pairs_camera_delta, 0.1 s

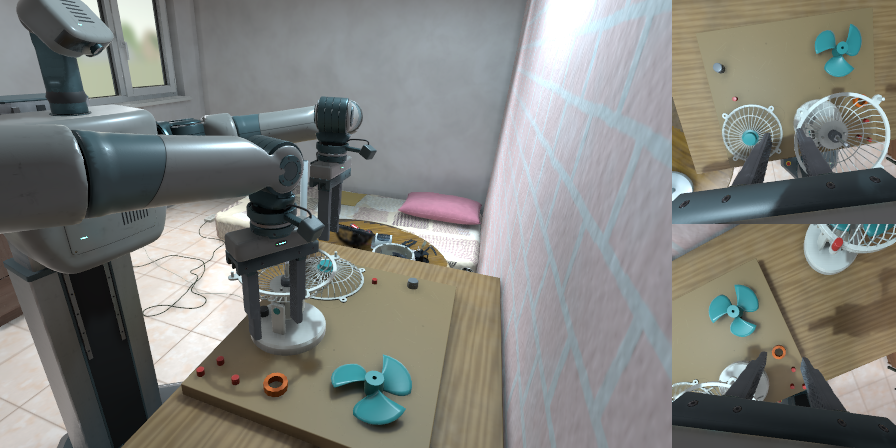R -96 157 615, -3 91 41, -81 21 -54, 62. L -17 16 882, -5 93 37, -37 33 -87, 46. Base. Camera 611, 3 -91 -41

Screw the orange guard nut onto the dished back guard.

R: position x=-9 y=+57 z=+49 rotation rx=-0.1 ry=+10.4 rz=+4.8 | L: position x=+66 y=+14 z=+34 rotation rx=+1.7 ry=-19.6 rz=-9.2 | base forward=+0 left=+0 turn_left=+0.0
